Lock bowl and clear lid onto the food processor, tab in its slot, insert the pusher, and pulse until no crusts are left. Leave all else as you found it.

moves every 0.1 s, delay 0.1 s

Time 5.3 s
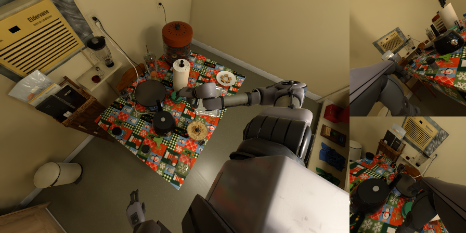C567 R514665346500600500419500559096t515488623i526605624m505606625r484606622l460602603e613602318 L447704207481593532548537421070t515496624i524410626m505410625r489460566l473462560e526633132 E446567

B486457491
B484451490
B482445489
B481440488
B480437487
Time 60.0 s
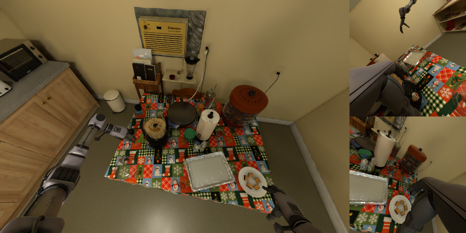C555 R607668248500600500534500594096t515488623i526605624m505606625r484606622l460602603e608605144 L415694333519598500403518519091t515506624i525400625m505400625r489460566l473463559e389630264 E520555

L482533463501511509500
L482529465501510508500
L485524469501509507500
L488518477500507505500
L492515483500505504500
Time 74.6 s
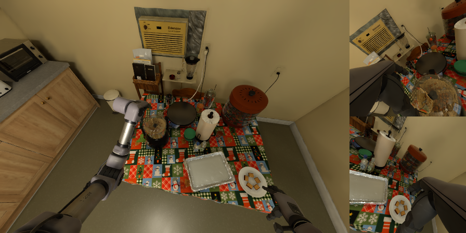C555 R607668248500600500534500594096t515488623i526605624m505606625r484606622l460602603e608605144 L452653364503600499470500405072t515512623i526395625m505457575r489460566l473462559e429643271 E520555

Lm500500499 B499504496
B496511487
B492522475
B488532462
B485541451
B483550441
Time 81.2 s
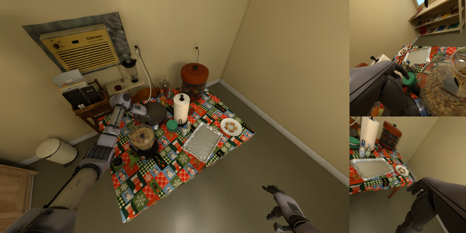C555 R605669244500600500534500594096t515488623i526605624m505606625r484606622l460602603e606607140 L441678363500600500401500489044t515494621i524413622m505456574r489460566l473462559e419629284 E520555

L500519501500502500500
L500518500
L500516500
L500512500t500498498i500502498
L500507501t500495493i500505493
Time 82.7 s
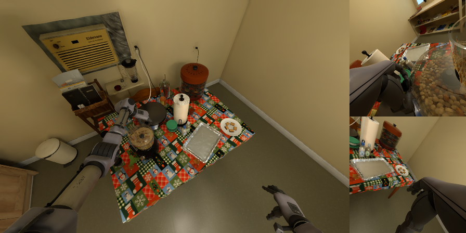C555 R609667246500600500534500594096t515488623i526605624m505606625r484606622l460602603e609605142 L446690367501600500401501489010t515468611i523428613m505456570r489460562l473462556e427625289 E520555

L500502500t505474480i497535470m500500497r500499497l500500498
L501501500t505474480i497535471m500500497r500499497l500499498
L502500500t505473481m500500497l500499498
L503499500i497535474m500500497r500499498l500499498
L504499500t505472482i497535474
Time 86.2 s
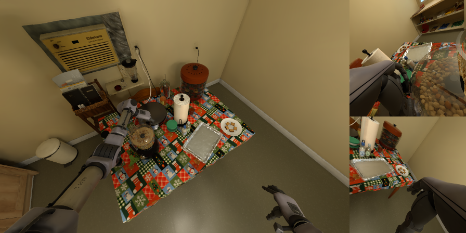C555 R605669244500600500534500594096t515488623i526605624m505606625r484606622l460602603e606607140 L445691364501600500401501485026t515482608i524425610m505457573r489460565l473462559e425628285 E520555

L499475499
L500475500t500501500
L500478500t499500500
L500488500
hold
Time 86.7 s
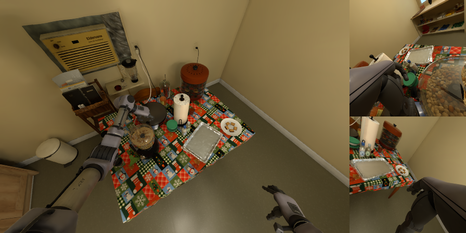C555 R605669244500600500534500594096t515488623i526605624m505606625r484606622l460602603e606607140 L445680364501600500401501485027t516483608i524425610m505457574r489460566l473462559e421630284 E520555

L500500500500500500500
hold
hold
hold
hold
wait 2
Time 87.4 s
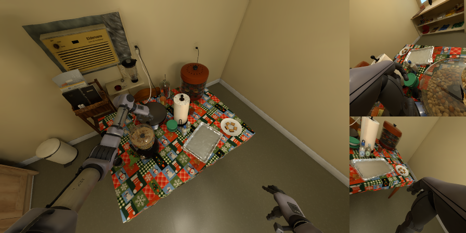C555 R605669244500600500534500594096t515488623i526605624m505606625r484606622l460602603e606607140 L445679364501600500401501485027t516483608i523425610m505457574r489460566l473462559e421630284 E520555

L501505500500503500500
L501510500500506500500
L502511501500508500500
L501509501500508501500
L501508501500508501500
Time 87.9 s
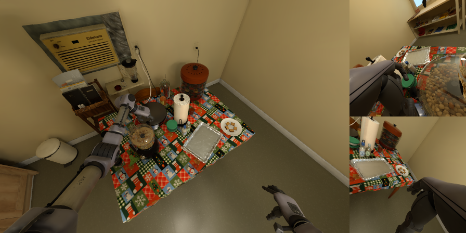C555 R605669244500600500534500594096t515488623i526605624m505606625r484606622l460602603e606607140 L446682364501600500400501493027t516483608i524425610m505457574r489460566l473462559e423627286 E520555

L502510500500508500500
L502514500500506500500
L501518500500503500500
L500518500
L500514501t500497501i500502500
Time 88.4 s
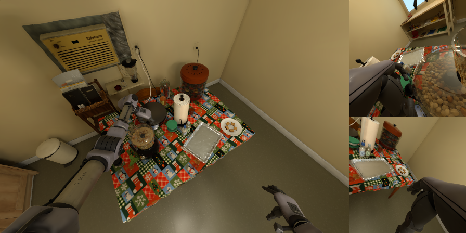C555 R605669244500600500534500594096t515488623i526605624m505606625r484606622l460602603e606607140 L446689364500600499400500503027t516483608i524425610m505457574r489460566l473462559e428621291 E520555

L500508501t500494501i500505500
L500503500500498501500t500494500
L500501500500497501500i500505500
L500501499500496500500i500505500
L500500500501496500500t500499500i500505500
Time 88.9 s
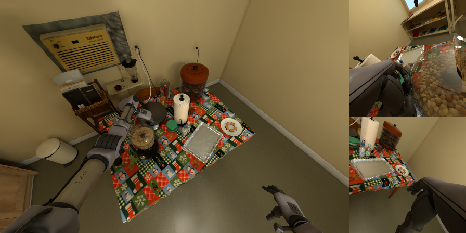C555 R605669244500600500534500594096t515488623i526605624m505606625r484606622l460602603e606607140 L446692364500600500400500500018t516477608i523430610m505457574r489460566l473462559e430620293 E520555

L499500500500495500500t500499500i500505500
L500500500500494500500t500498500i500505500
L499500501500494500500t500497500i500500499
L499501500500496500500t500496500i500499499
L500500500t500497499i499505498
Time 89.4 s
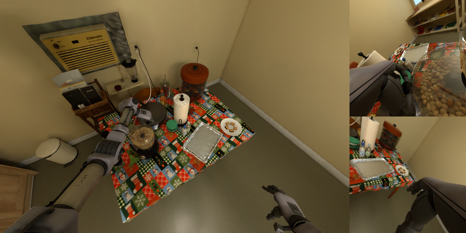C555 R605669244500600500534500594096t515488623i526605624m505606625r484606622l460602603e606607140 L446692365500600500400500491014t516474609i523434610m505457574r489460566l473462559e427625288 E520555

L501500500500498500500t502487494i499517492m500500498r500499498l500500498
L502500500t504475487i498528482m500500497r500500497
Lt506466479i498532473m500500497r500500497l500500497
Lm500500497r500500497
Lt507467480i498532473m500500497r500500497l500500498
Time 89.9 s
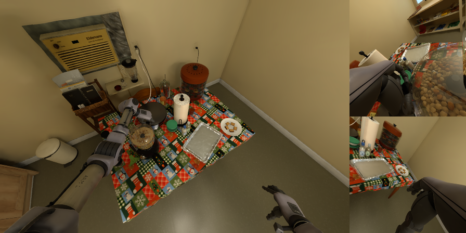C555 R605669244500600500534500594096t515488623i526605624m505606625r484606622l460602603e606607140 L447693364500600500401500489009t514470607i522436609m505457571r489460563l473462557e427626287 E520555

Li497533474m500500497l500500498
Lm500500497r500500497l500500498
hold
Li497534473m500500497r500499497l500499498
hold
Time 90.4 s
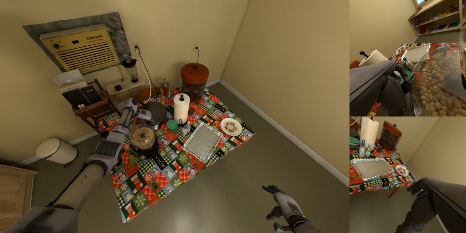C555 R605669244500600500534500594096t515488623i526605624m505606625r484606622l460602603e606607140 L446693364501600499401501489008t515468607i523435609m505457567r489460559l473462554e427626288 E520555

hold
Lt506471482i497533474m500499498r500499499l500499498
Lt503485493i499519491m500500499l500500499
Lt500501500i500501500m500500501r500500501l500500501
Li500499500r500501501
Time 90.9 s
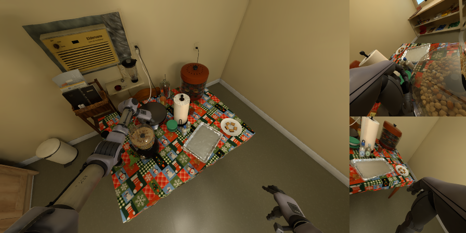C555 R605669244500600500534500594096t515488623i526605624m505606625r484606622l460602603e606607140 L447692364501600499401501489008t514469608i523435610m505456564r488458556l473461552e427626288 E520555

hold
Lt500500499i500498500
Lt500501500i500498500
Lt500506500i500494500m500500501r500500501
Lt501512501i501492500m500500504r500501504l500501503
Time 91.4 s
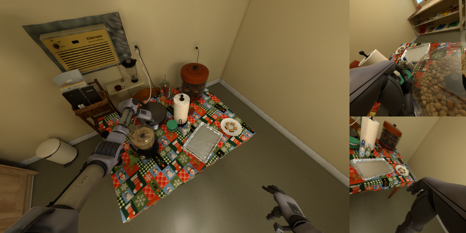C555 R605669244500600500534500594096t515488623i526605624m505606625r484606622l460602603e606607140 L447693364500600499401500489012t514471608i523433610m505456565r488459558l473461553e427626287 E520555

Lt502514500i501492500m500500506r500501506l500501504
Lt501509500i500496500m500500506r500501506l500501505
Lt500502500m500500505r500500504
Lr500500503l500500502
L500496500t500498500
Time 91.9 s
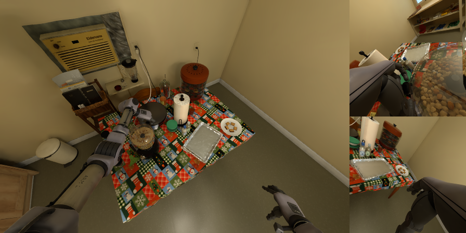C555 R605669244500600500534500594096t515488623i526605624m505606625r484606622l460602603e606607140 L447692365500600500401500489028t515484608i523425610m505457573r489460565l473462559e427626287 E520555

L500490500
L499482500
L499476500
L500474500
L500476500
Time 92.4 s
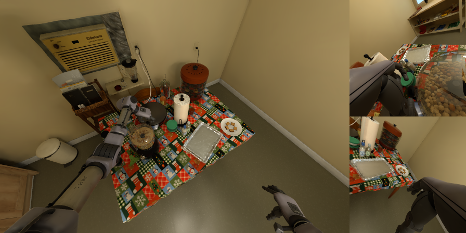C555 R605669244500600500534500594096t515488623i526605624m505606625r484606622l460602603e606607140 L447684365499600500401499489027t515482608i523425610m505457574r489460566l473462559e425628286 E520555

L500484499
L500492500
hold
hold
hold
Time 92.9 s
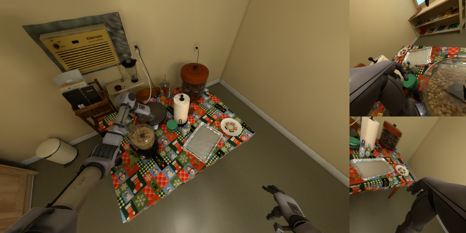C555 R605669244500600500534500594096t515488623i526605624m505606625r484606622l460602603e606607140 L447679365499600500401499489027t515482608i523425610m505457574r489460566l473462559e423628285 E520555

hold
hold
hold
hold
hold
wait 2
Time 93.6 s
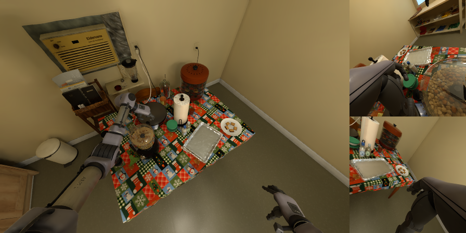C555 R605669244500600500534500594096t515488623i526605624m505606625r484606622l460602603e606607140 L447679365500600500401500489027t515482608i523425610m505457574r489460566l473462559e423628285 E520555

Lt500502505i500496506m500500506
Lt500510513i501486514m500495525
Lt500521515i502476514m500470544
Lt500525510i502476508m500446543
Lt500520503i501487502m500446526
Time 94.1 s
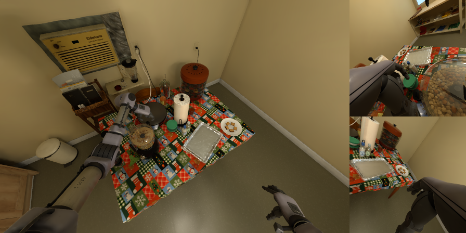C555 R605669244500600500534500594096t515488623i526605624m505606625r484606622l460602603e606607140 L447679365500600500401500489046t515492620i525410623m505452599r489460566l473462559e423628285 E520555

Li501494499m500462507
Lt500504499m500483500
Lm500494500
Li500499500
hold
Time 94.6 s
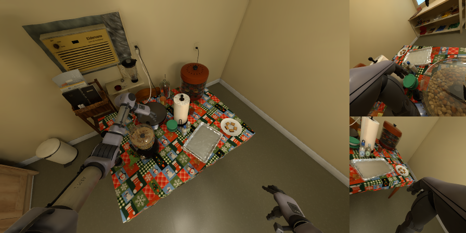C555 R605669244500600500534500594096t515488623i526605624m505606625r484606622l460602603e606607140 L447679365500600500401500489096t515512623i526395624m505394625r489460566l473462559e423628285 E520555

hold
hold
hold
hold
hold
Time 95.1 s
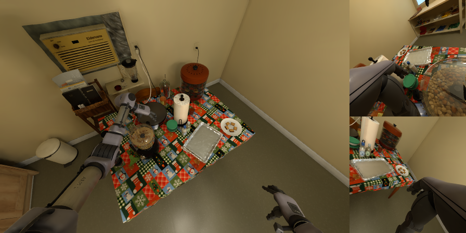C555 R605669244500600500534500594096t515488623i526605624m505606625r484606622l460602603e606607140 L447679365500600500401500489096t515512623i526394624m505394625r489460566l473462559e423628285 E520555

hold
hold
hold
L494497503501498499500t500493501i500503501m500503500
L485494506503497498500t500491501i499506501m500506500
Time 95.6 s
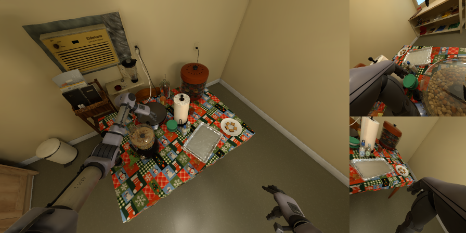C555 R605669244500600500534500594096t515488623i526605624m505606625r484606622l460602603e606607140 L447679365500600500401500489096t515512623i526394624m505394625r489460566l473462559e423628285 E520555

L474492507504496497500t500492501i499509501m500509500
L467491507504496497500t500494500i500505500m500510500
L458493505504495498500t500496500i500504500m500505500
L452497501503495499500t500499500i500500499m500500499
L447502495503496500500t500485501i499508501m500506500r500499499l500500499
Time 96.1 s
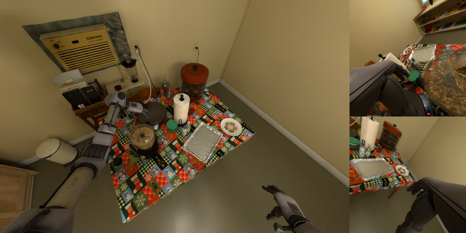C555 R605669244500600500534500594096t515488623i526605624m505606625r484606622l460602603e606607140 L433675368503600506402504482082t515501624i525403625m505405625r489460566l473462559e413627284 E520555

L449505491503498501500t500499500i500503500m500502500r500499500l500500501
L451510485502499502500
L455514479502500502500r500500501l500500501
L459518473501502502500
L464520468500505503500
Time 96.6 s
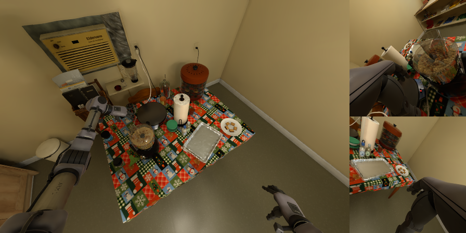C555 R605669244500600500534500594096t515488623i526605624m505606625r484606622l460602603e606607140 L407678362501599510402504479076t515498624i525407625m505407625r489459566l473462560e394625276 E520555

L471523464499507503500
L477525460499508502500
L483526458498508501500
L486527455497509501500
L491527454497509501500
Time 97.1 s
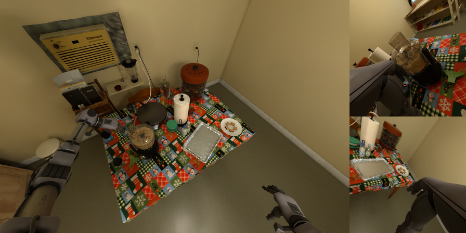C555 R605669244500600500534500594096t515488623i526605624m505606625r484606622l460602603e606607140 L393690343498600509401499490077t515499624i525407625m505407625r489460566l473462560e380625262 E520555

L495526454497510500500
L497525454497509499500
L498525454496509499500
L498524455496508499500
L499523459497508499500
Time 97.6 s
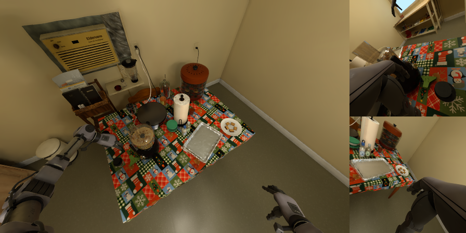C555 R605669244500600500534500594096t515488623i526605624m505606625r484606622l460602603e606607140 L390704319499600504400499506077t515499624i525407625m505407625r489460566l473462560e372625248 E520555

L499522466497506499500
L499521475498504500500
L500520486499502500500
L500517495
L501510500
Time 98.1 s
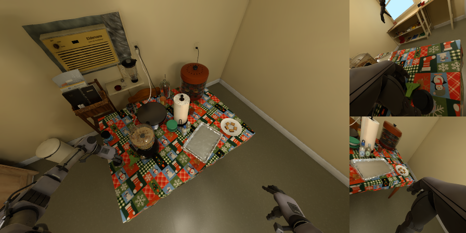C555 R605669244500600500534500594096t515488623i526605624m505606625r484606622l460602603e606607140 L389715304500600501401500516077t515499624i525407625m505407625r489460566l473462560e371628241 E520555

hold
hold
hold
L499509501
L498517502499500500500
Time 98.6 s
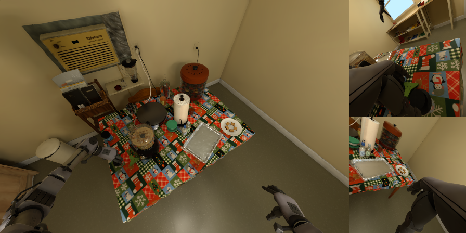C555 R605669244500600500534500594096t515488623i526605624m505606625r484606622l460602603e606607140 L390718304500600501401500516077t515499624i525407625m505407625r489460566l473462560e374630241 E520555

L500522502
L500521501
L500519500500501501500
L500514500
L500507500
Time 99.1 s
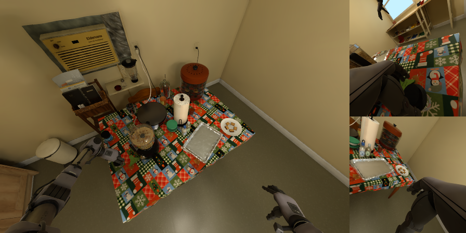C555 R605669244500600500534500594096t515488623i526605624m505606625r484606622l460602603e606607140 L389727304501600500401501516077t515499624i525407625m505407625r489460566l473462560e383636247 E520555

L500503500
hold
Lt500497500i500502500m500502500
Lt500494500i500505500m500505500
hold
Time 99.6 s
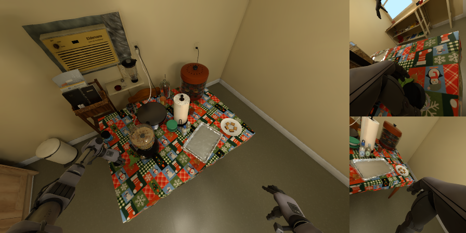C555 R605669244500600500534500594096t515488623i526605624m505606625r484606622l460602603e606607140 L389729304500600500401500517077t515499624i525407625m505407625r489460566l473462560e384637248 E520555

Lt500494500i500505500m500505500
Lt500495500i500505500m500505500
Lt500495500i500505500m500505500
Lt500495500i500505500m500505500
Lt500495500i500505500m500505500
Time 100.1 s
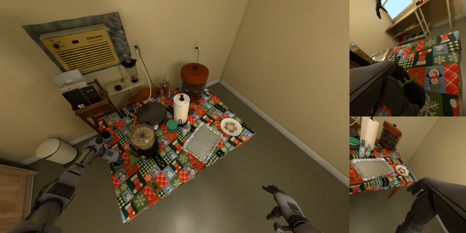C555 R605669244500600500534500594096t515488623i526605624m505606625r484606622l460602603e606607140 L389729304500600500401500517060t515490624i524415625m505415625r489460566l473462560e384637248 E520555

Lt500496500i500505500m500505500
Lt500496500i500505500m500505500
Lt500496500i500505500m500505500
Lt500496500i500505500m500505500
Lt500496500i500505500m500505500
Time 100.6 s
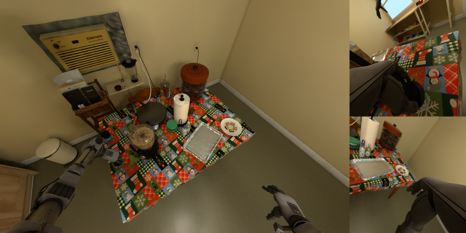C555 R605669244500600500534500594096t515488623i526605624m505606625r484606622l460602603e606607140 L389729304500600500401500517047t515485624i523423625m505422625r489460566l473462560e384637248 E520555

Lt500496500i500505500m500505500
Lt500501500i500502500m500505500
Lt500490499i500504499m500504499r500500499l500500499
Lt501479496i499509498m500508497r500500497l500500497
Lt502469492i499513497m500512495
Lt502472492r500500497
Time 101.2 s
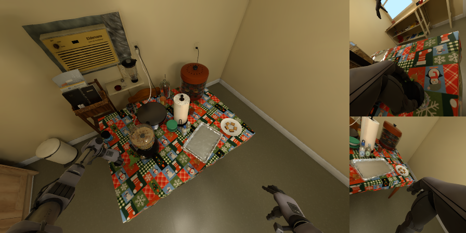C555 R605669244500600500534500594096t515488623i526605624m505606625r484606622l460602603e606607140 L389729304500600500401500517039t515481624i523428625m505427625r489460564l473462558e384637248 E520555

Lt503471492i499515497m500515495r500500497l500500498
Ll500500498
Lt503472492r500500497l500500498
Lr500500497l500500498
L500498500
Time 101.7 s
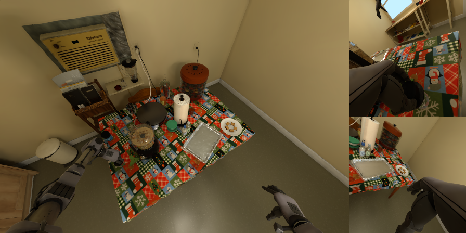C555 R605669244500600500534500594096t515488623i526605624m505606625r484606622l460602603e606607140 L389729304500600500401500517038t515480624i523428625m505427625r489460560l473462555e384637248 E520555

L499491500r500499497l500499498
L499482501
L501471502
L503464505i499515496r500499499l500499498
L507457510500501499500
